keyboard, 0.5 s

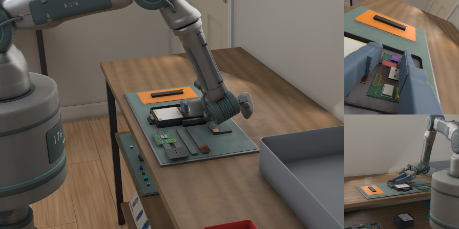R 54 661 1656, -24 31 92, 96 -5 27, 33. Base. Camera 706, -1 39 92, 100 4 0

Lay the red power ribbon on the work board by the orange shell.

> a1 r12 w4 k2 q2 l1 x2
